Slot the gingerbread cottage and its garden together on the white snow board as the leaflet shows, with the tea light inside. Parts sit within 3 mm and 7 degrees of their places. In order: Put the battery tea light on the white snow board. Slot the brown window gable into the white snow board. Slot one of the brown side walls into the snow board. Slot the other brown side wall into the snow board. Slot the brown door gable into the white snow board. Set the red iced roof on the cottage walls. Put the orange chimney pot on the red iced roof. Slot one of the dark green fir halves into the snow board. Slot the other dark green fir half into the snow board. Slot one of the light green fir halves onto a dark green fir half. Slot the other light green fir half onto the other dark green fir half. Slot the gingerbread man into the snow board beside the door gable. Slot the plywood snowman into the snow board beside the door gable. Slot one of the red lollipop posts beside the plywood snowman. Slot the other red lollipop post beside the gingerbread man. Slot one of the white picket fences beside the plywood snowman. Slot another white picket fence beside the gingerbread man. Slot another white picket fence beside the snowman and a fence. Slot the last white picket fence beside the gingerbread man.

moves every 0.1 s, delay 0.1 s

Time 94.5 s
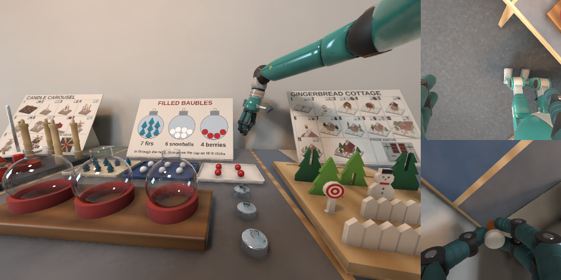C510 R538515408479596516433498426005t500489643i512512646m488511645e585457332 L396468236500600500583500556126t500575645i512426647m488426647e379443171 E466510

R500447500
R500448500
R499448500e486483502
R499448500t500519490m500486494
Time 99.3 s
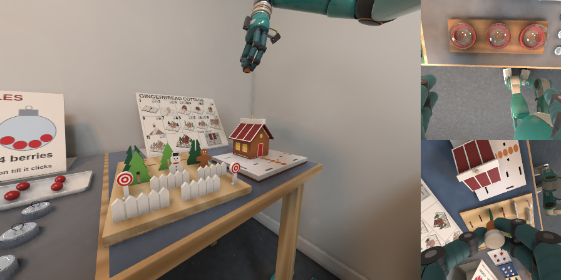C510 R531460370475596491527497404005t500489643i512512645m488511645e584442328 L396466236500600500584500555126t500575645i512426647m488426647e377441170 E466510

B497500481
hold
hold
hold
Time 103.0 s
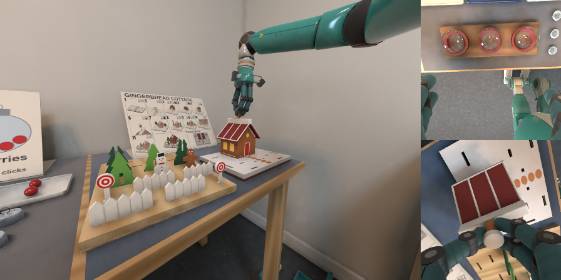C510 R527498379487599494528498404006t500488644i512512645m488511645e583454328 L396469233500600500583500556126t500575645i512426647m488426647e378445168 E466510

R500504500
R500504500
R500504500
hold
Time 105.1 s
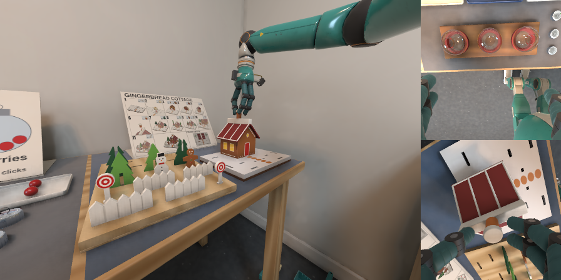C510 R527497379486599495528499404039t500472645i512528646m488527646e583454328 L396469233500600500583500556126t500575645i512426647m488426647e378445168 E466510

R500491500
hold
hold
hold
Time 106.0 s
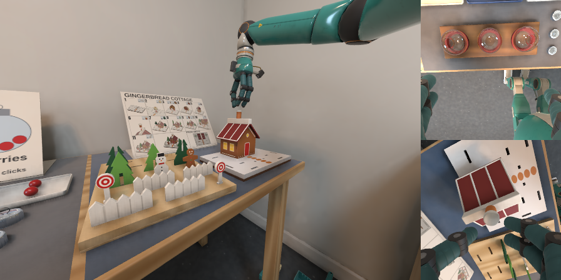C510 R525490378487599494529499404027t500478645i512522647m488521647e581453328 L396469233500600500583500556126t500575645i512426647m488426647e378445168 E466510

R468508483501494497500t500502500i500498500m500499500e486500506
R462515480501493497500t500511497i500491498m500491498e482503508
R459520478500493496500t500502500i500498500m500498500e478505509
R457523477500493496500t500502500i500498500m500498500e473505510
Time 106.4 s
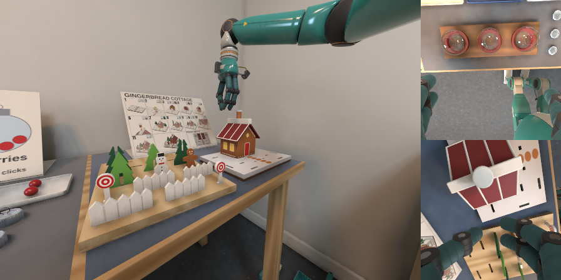C510 R510495370492600494538498407016t500484644i512517645m488517646e575452331 L396469233500600500583500556126t500575645i512426647m488426647e378445168 E466510

R457525477500492496500t500511496i500491497m500491497e471509510
R458526477501492497500t500501500i500499500m500498500e470509509
R460529479501493497500t500510497i500492498m500491498
R463532480501494497500t500493503i500504502m500505502
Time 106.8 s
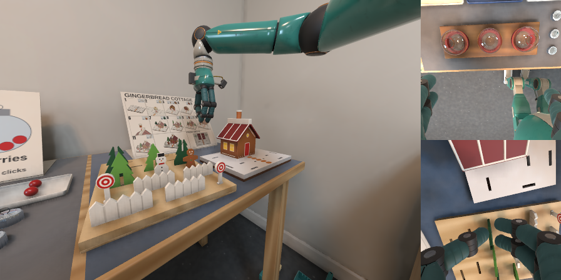C510 R492506361499600495548496412007t500488643i512513645m488512645e563456335 L397469233500600500583500556126t500575645i512426647m488426647e378445168 E466510

R469533483501495498500t500494503i500504502
R477533487500496499500m500506502
R486528492500497499500
R492523496
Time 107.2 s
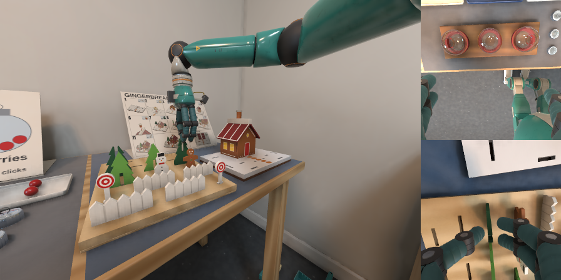C510 R480520354502600495554495416015t500483645i512516646m488516646e551461337 L397469233500600500583500556126t500575645i512426647m488426647e378445168 E466510

R497518498
R499512499
R501506500
hold
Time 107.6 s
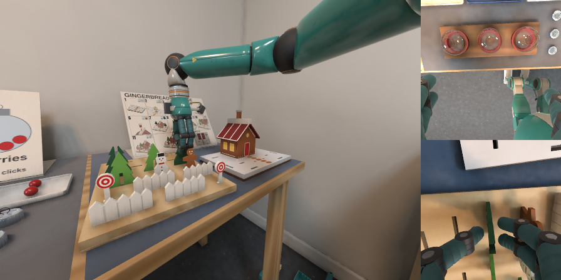C510 R479527353503600495555495416016t500483645i512516647m488516647e549465338 L397469233500600500583500556126t500575645i512426647m488426647e378445168 E466510

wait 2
Rt500505500i500495500m500495500
hold
Rt500505500i500495500m500495500
Rt500505500i500495500m500495500
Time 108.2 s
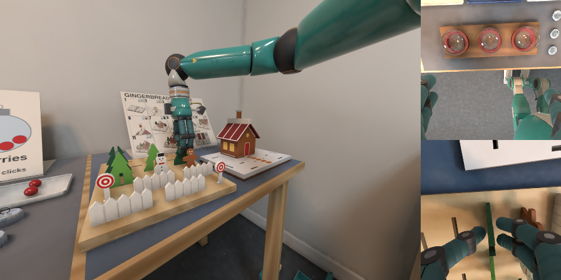C510 R479527353503600496555495416010t500486646i512513647m488513647e549465338 L396469233500600500583500556126t500575645i512426647m488426647e378445168 E466510

Rt500505500i500495500m500495500
Rt500505500i500495500m500495500
Rt500505497i500496498m500496498
Rt500516491i500488494m500488494
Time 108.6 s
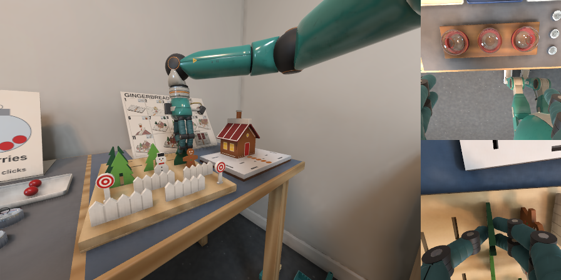C510 R479527353503600496555495416002t500490646i512509647m488510647e549465338 L396469233500600500583500556126t500575645i512426647m488426647e378445168 E466510

Rt500525484i500480489m500481489
Rt500527483i500479489m500479489
R499498500i500479489m500479489
R499493500
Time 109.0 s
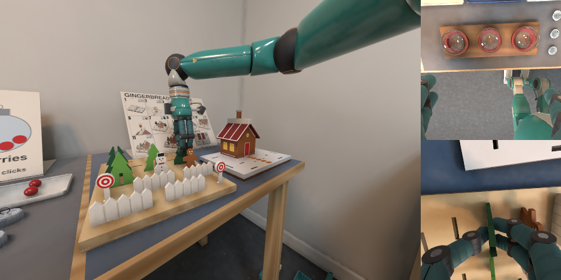C510 R479527353503600496555495416000t500492644i512508646m488508646e549465338 L396469233500600500583500556126t500575645i512426647m488426647e378445168 E466510

R500488500
R501484500
R501479501
R501472501
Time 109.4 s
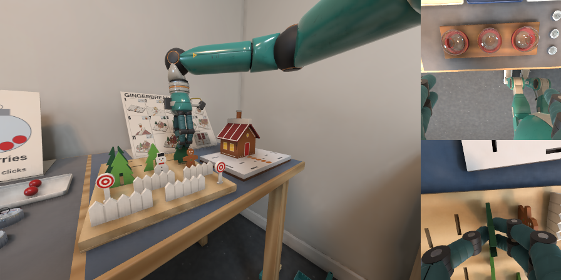C510 R479522353503600496555495416000t500492644i512508646m488508646e549463338 L396469233500600500583500556126t500575645i512426647m488426647e378445168 E466510

R504464503
R509457506
R514454509500499500500
R520455513e508479496
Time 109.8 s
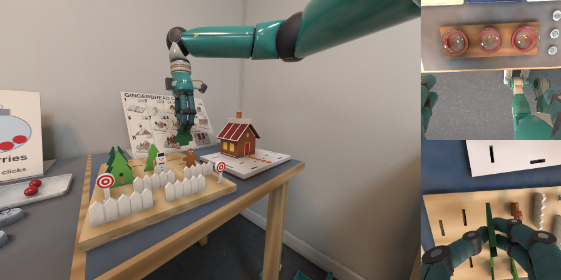C510 R481507355502600496554495416000t500492644i512508646m488508646e550457337 L396469233500600500583500556126t500575645i512426647m488426647e378445168 E466510

R526460517500499499500
R532465521500499499500
R536473524
R538479526499499499500e517489494
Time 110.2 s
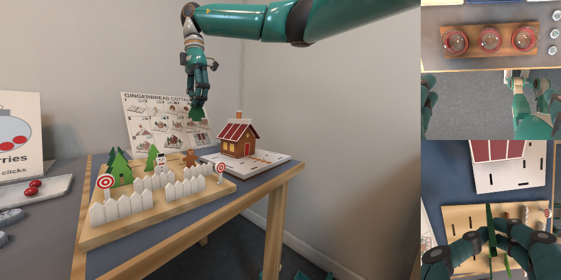C510 R492490362503600496556495417000t500492644i512508646m488508646e556450335 L396469233500600500583500556126t500575645i512426647m488426647e378445168 E466510

R540482527e517488493
R541484527500499500500e515491495
R541485527500498500500e512494496
R539487526e509492495
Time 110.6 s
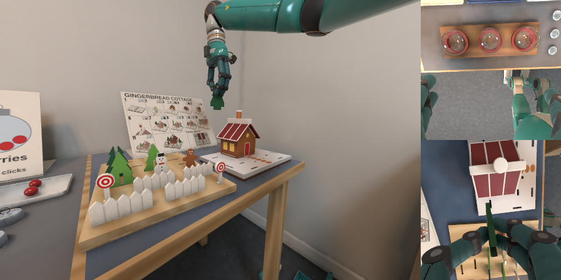C510 R509481373503600495557494418000t500492644i512508646m488508646e563446333 L396469233500600500583500556126t500575645i512426647m488426647e378445168 E466510

R534489523500499499500e504491496
R528491519
R522495514
R517499509500499499500
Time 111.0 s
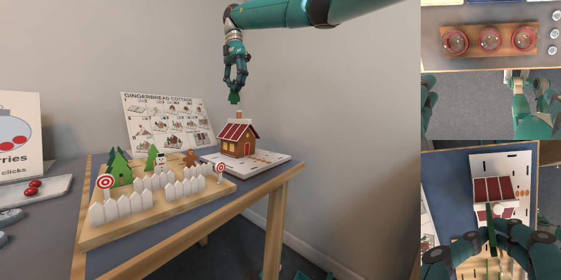C510 R524476383504600494558493419000t500492644i512508646m488508646e565443331 L396469233500600500583500556126t500575645i512426647m488426647e378445168 E466510

R517503507
R521507508
R525516510501499500500
R525528513
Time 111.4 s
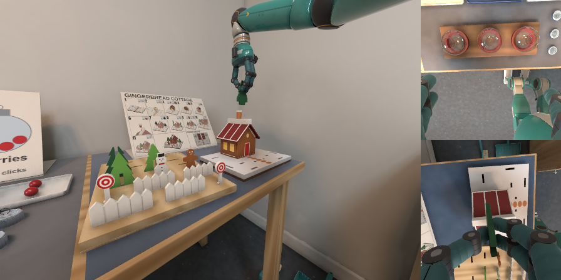C510 R533477387505600494559492420000t500492644i512508646m488508646e567444331 L396469233500600500583500556126t500575645i512426647m488426647e378445168 E466510

R521538515
R515544515
R510546513
R507545511500499500500
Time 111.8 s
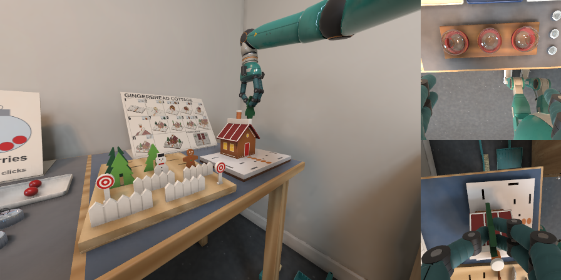C510 R542492393505600495560493420000t500492644i512508646m488508646e572450331 L396469233500600500583500556126t500575645i512426647m488426647e378445168 E466510

R504542508
R502538504500500500500t500525485i500478488
R501532501
R501527500
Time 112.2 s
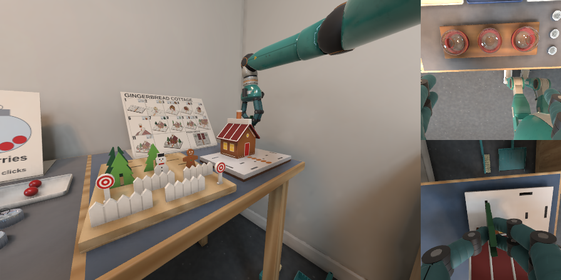C510 R544511396505600494560492421000t500492644i512508646m488508646e573457333 L396469233500600500583500556126t500575645i512426647m488426647e378445168 E466510

R500520500
R500514500
R500508500
R500503500
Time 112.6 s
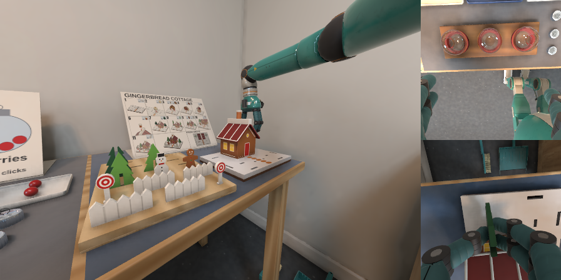C510 R544520396505600494560492420000t500492644i512508646m488508646e574460333 L396469233500600500583500556126t500575645i512426647m488426647e378445168 E466510

hold
R500500500
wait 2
R500502501
R500504501500500499500
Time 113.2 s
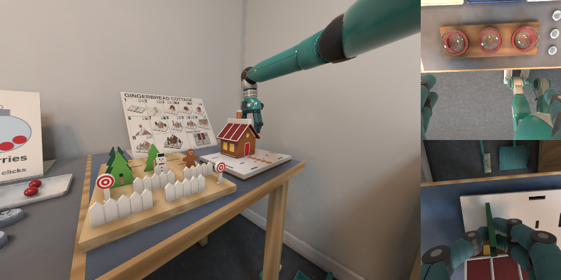C510 R544521396505600494560492420000t500492644i512508646m488508646e574460333 L397469233500600500583500556126t500575645i512426647m488426647e378445168 E466510

R500506500
R501506500
R501506500
R500505500
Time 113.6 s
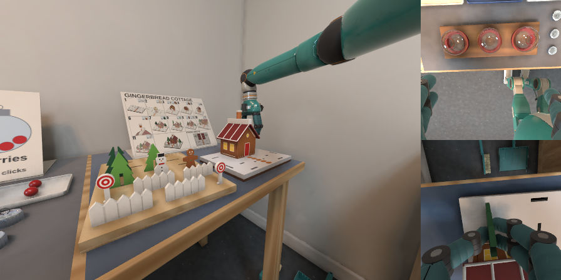C510 R544524397506600494560492421000t500492644i512508646m488508646e574461333 L397469233500600500583500556126t500575645i512426647m488426647e378445168 E466510

hold
hold
hold
R500502500
R500505500
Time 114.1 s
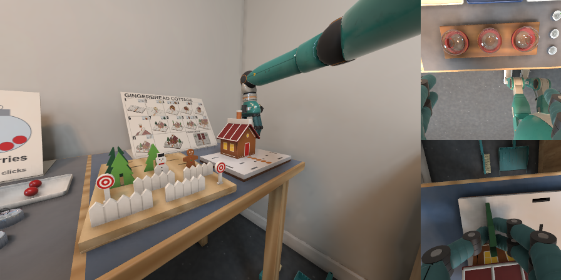C510 R544525397506600494560492421000t500492644i512508646m488508646e574462333 L397469233500600500583500556126t500575645i512426647m488426647e378445168 E466510

R500506500
R500504500
R500502500
hold
hold
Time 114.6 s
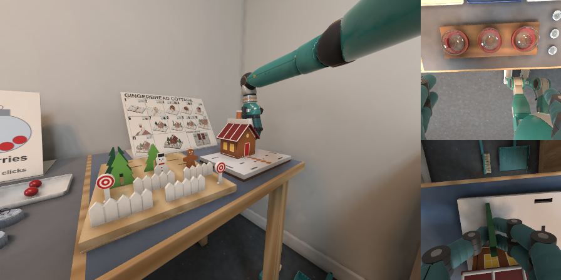C510 R544526397506600495560492420000t500492644i512508646m488508646e574462333 L397469233500600500583500556126t500575645i512426647m488426647e378445168 E466510

Rt500513494i500488495m500489495
Rt500499500i500499500m500499500
Rt500499500i500501500m500501500
Rt500498500i500503500m500503500
Rt500497500i500504500m500504500
Rt500494500i500506500m500506500
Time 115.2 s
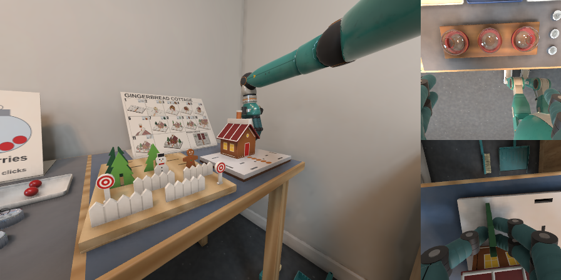C510 R544526397506600494560492421004t500489645i512510647m488510646e574462333 L396469233500600500583500556126t500575645i512426647m488426647e378445168 E466510

Rt500494500
hold
Ri500502500
hold
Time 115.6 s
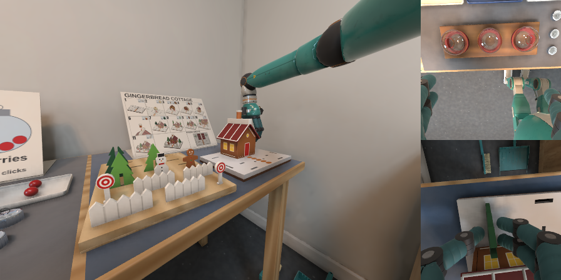C510 R544527397506600494560492421015t500483645i512516647m488516646e574462333 L396469233500600500583500556126t500575645i512426647m488426647e378445168 E466510

R500497500
R500491500
R500482500
R499473500
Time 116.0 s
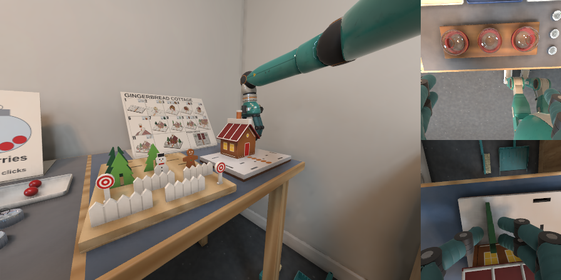C510 R544524397506600494560492421016t500483645i512516647m488516646e574462333 L397469233500600500583500556126t500575645i512426647m488426647e378445168 E466510

R498466499
R497461498t500500501
R495458496
R491458493
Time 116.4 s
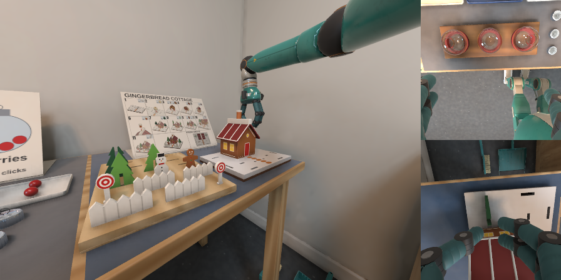C510 R543509396506600495560492420017t500482645i512516647m488516646e573457333 L397469233500600500583500556126t500575645i512426647m488426647e378445168 E466510

R488462491
R486468491
R484474490
R480478488
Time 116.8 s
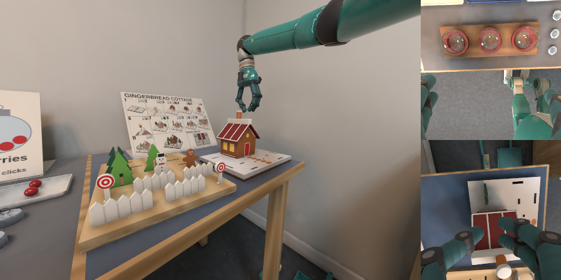C510 R538493392506600495560492420016t500483646i512516647m488516646e571452332 L397469233500600500583500556126t500575645i512426647m488426647e378445168 E466510

R473485483500501500500e494490499
R465492477
R461500473
R458508472500501501500
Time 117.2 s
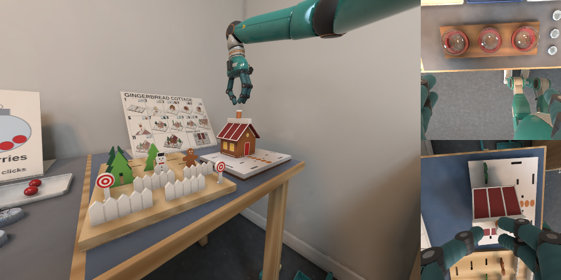C510 R525487384506600495559493420016t500483646i512516647m488516646e569448332 L396469233500600500583500556126t500575645i512426647m488426647e378445168 E466510

R458513472
R457514472
R457514471500501500500
R457514471
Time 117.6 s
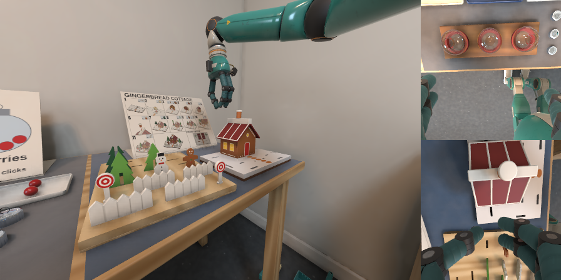C510 R506493372505600495558493419016t500483646i512516647m488516646e565449333 L396469233500600500583500556126t500575645i512426647m488426647e378445168 E466510

R457514471500501501500e478500504
R457514472
R458513472500501501500
R458514472
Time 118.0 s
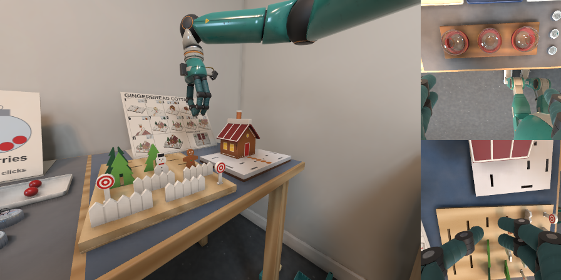C510 R488499359504600496557494418016t500483646i512516647m488516646e555450335 L397469233500600500583500556126t500575645i512426647m488426647e378445168 E466510

R458513472500501500500
R457514471
R457514472500501501500
R458515472500501501500
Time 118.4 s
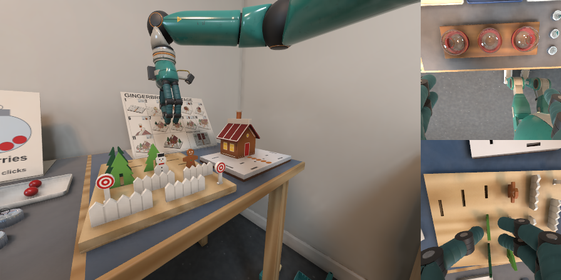C510 R469505347504600496556494418016t500483646i512516647m488516646e541452336 L396469233500600500583500556126t500575645i512426647m488426647e378445168 E466510

R459517472e463505494
R460520473e463505492
R464523476501501501500
R471527481
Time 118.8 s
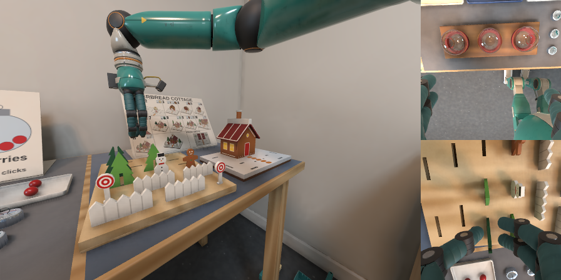C510 R451513335504600496556494417016t500483646i512516647m488516646e525455333 L396469233500600500583500556126t500575645i512426647m488426647e378445168 E466510

R480528487
R488524493
R495519496
R499514498
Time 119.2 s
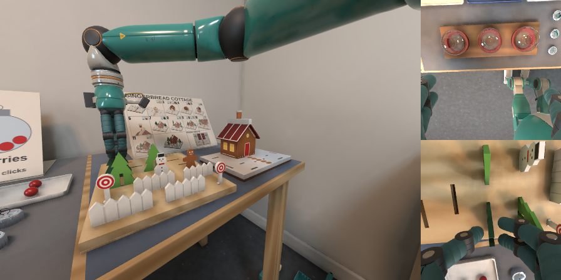C510 R443524330503600496555495417016t500483646i512516647m488516646e516460331 L397469233500600500583500556126t500575645i512426647m488426647e378445168 E466510

R499509500
hold
hold
hold
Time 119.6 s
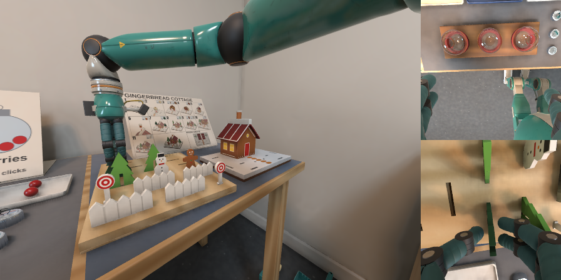C510 R443527330503600497555495417016t500483646i512516647m488516646e515463331 L396469233500600500583500556126t500575645i512426647m488426647e378445168 E466510

Rt500506500i500495500m500495500
hold
Rt500506500i500495500m500495500
Rt500506500i500495500m500495500
Rt500506500i500495500m500495500
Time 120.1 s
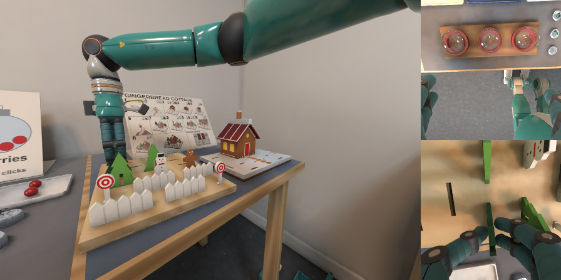C510 R443527330503600497555495417005t500489646i512512647m488511647e515463331 L397469233500600500583500556126t500575645i512426647m488426647e378445168 E466510

Rt500501500i500495500m500495500
Rt500507497i500495498m500495498
Rt500518490i500488494m500488494
Rt500528482i500481489m500481489
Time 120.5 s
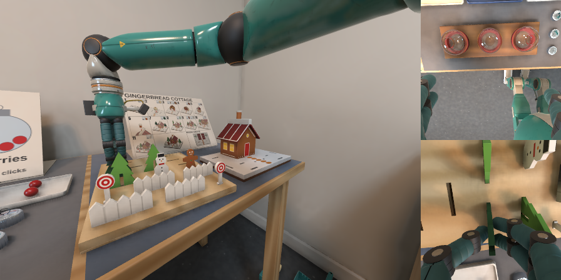C510 R443527330503600497555496417001t500490646i512509647m488509647e515463331 L397469233500600500583500556126t500575645i512426647m488426647e378445168 E466510

Rt500529481i500479488m500479488
R500497500t500528483i500479489m500478489
R500493500m500478489
R500487500
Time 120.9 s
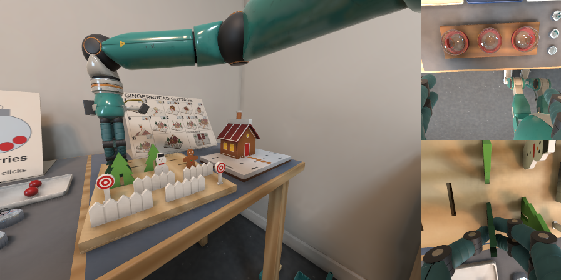C510 R443526330503600497555495417000t500493645i512509646m488509646e515462331 L396469233500600500583500556126t500575645i512426647m488426647e378445168 E466510

R501484500t500527483
R502478501
R504471502
R509465506
